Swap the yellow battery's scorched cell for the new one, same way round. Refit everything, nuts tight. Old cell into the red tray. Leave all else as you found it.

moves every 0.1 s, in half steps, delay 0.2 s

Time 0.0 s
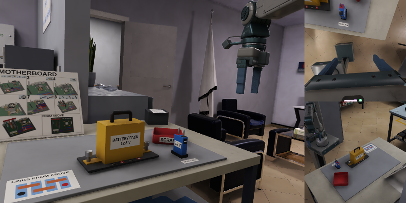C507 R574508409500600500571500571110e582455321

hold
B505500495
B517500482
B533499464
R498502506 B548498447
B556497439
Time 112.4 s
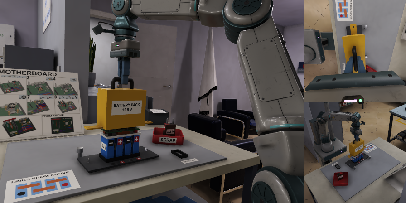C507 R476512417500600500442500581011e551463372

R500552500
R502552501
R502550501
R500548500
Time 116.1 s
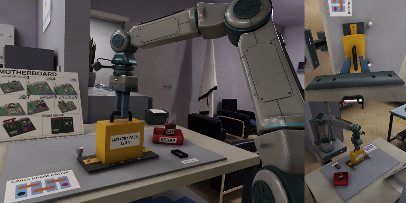C507 R476532417500600500442500581026e553464374

R448466501509484490500
R424488502514476483500
R410512502517472482500
R410528502517474482500
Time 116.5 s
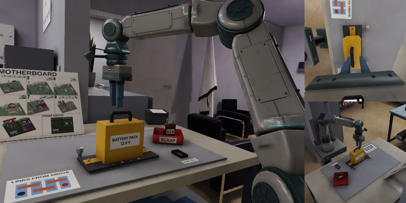C507 R467526417507600506434500575026e543468377

R421552502517476485500
R431578502515480488500
R447598503513484492500
R464602503509488494500e461538522
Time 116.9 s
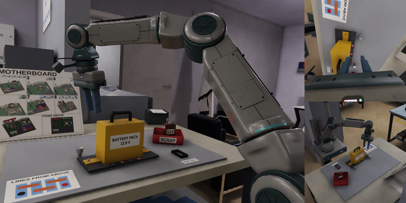C507 R450536418516597519422500563033e526477382

R476592503507492497500
R482576502504494498500
R488552499
R494532498
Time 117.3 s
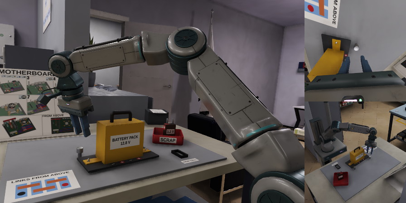C507 R444556418518595525418501557033e519484385

R497514501502500501500
hold
hold
hold
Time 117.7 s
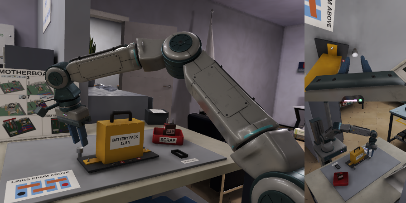C507 R443559418518595526418500557033e518485386

hold
R502508501
R502518501
R502528501
R502530501
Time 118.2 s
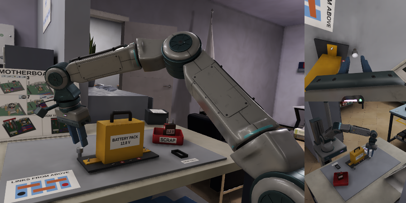C507 R443562418518595526418500557033e518485386

R501528498
R500522500
R500514500
hold
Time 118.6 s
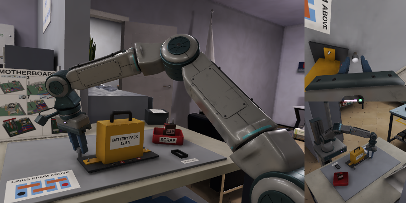C507 R444566418518595526418500557033e517487387

hold
R500498500500500500493
hold
R500500500500500500493
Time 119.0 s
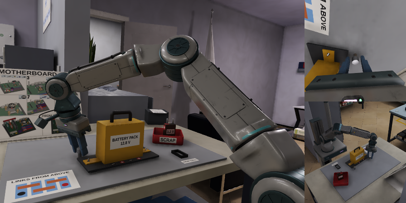C507 R444567418518595526418500557028e517487387

hold
R503500499500500500493
hold
hold
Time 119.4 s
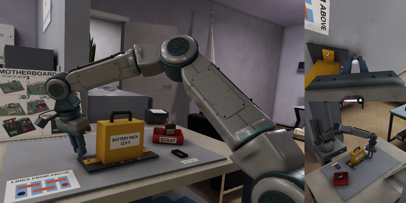C507 R444567418518595526418500557020e517487387

hold
R499492502500500500493
R500482500500500500504
R504464493500498500500
R511456483500494500500
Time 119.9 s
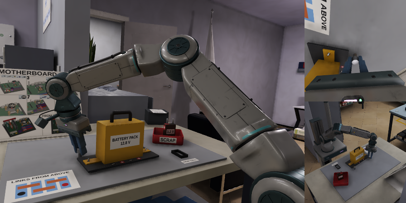C507 R444566418518595526418500557020e517486387

R527464460500488500500e537462484
R540480440500484500500
R545494436500482500500
R539500446498486499500
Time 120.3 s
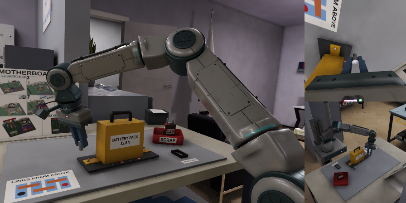C507 R447559413516595527415500552020e524479383

R526504465498490499500
R515506478498494499500
R507504490
hold
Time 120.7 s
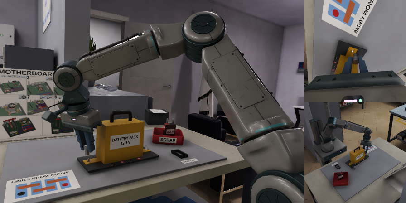C507 R454559403513595528410500544020e529473379

hold
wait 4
R500502500
R501506498
R501510498
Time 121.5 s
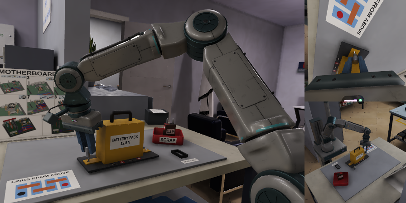C507 R455560402514595528410500543020e529473379

R503512499
R502512501
R500510500
R500500500
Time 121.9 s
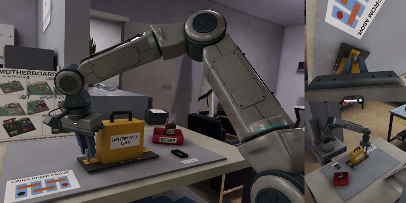C507 R455561402513595528410500543020e529474380

hold
hold
hold
hold
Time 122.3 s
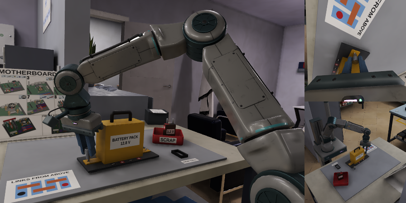C507 R455561402514595528410500543020e529474380

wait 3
R502502501
R502504501
hold
hold
R502502501500500500500
hold
R501502503
R502504501
R503504499
R500500500
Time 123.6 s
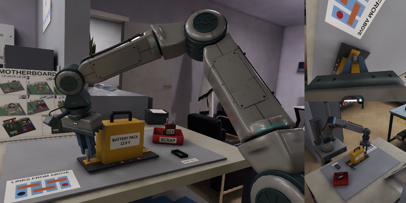C507 R455561402513595528410500543020e529474380

R499498502
R499500502
R499504502
R500504500
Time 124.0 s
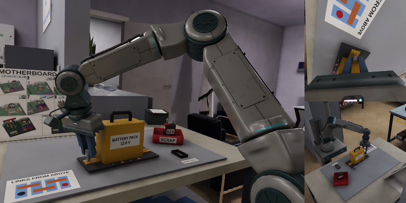C507 R455561402513595528410500543020e529474380

R501504503
R501504503
hold
R501502503
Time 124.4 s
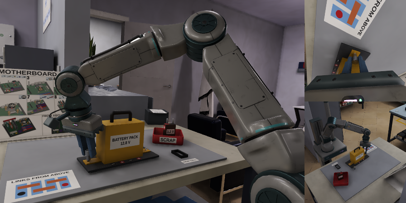C507 R455562402513595528410500543020e529474380

R501504503
R501506503
hold
hold
R502504501
hold
R499500502
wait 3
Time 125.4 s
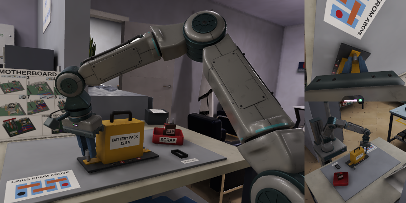C507 R455562402513595528410500543020e529474380

hold
R499500502500508500500
R500500500500516500500
R500500500500524500500
R500500500500532500500
R500500500500534500500
R500500500500534500500
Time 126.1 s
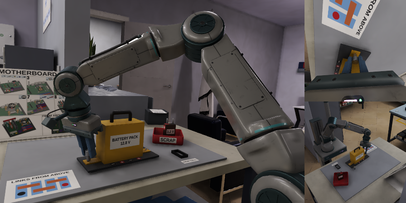C507 R455562402518595525418500557020e527475380

R500500500500534500500
R500500500500536500500
R500500500500536500500
R500500500500534500500
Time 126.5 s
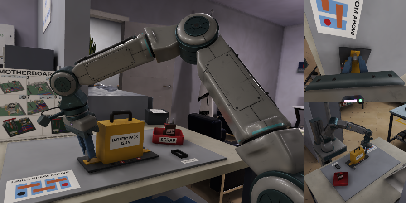C507 R455562402523595520434500575020e524476380

R499500502500528500500
R499500502500522500500
R499498502500512500500
R499496502
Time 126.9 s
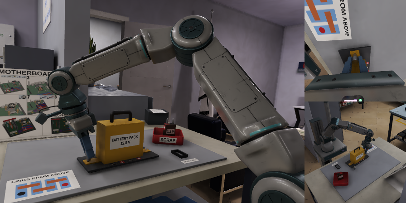C507 R455562402527595515451500587020e522477380

hold
hold
R500500500
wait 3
R500500500500500500510
R500500500500500500503
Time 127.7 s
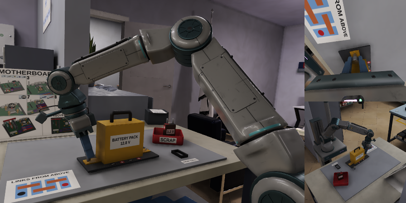C507 R455562402527595515453500588020e522477380

hold
R502504497
R507506497
R513504502
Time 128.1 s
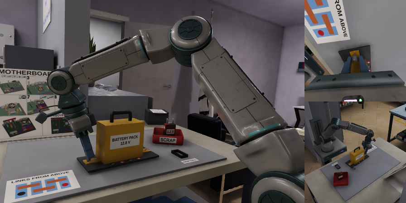C507 R455563402527595515453500588023e522477380

R517502507
R509502511
R496502507
R476500496
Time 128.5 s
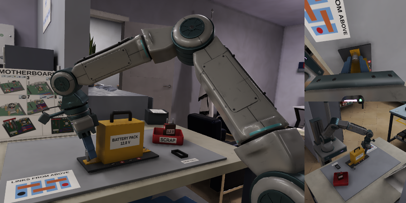C507 R458563403527595515453500588023e523477380

R468500486
R478500485
R500500493
R525500505
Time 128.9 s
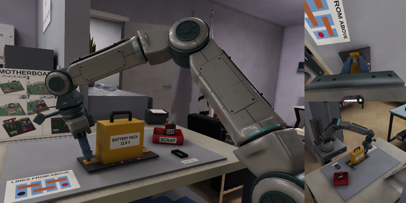C507 R453563401528595515453500588023e520478380

R532498514
R520498516
R499498509
R476500496
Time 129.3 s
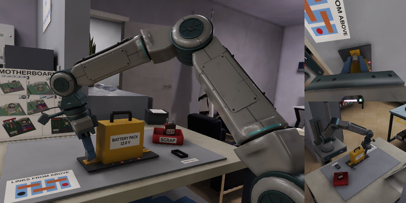C507 R458563403527595515453500588023e523476380

R468500486
R478500485
R500500493
R525500505
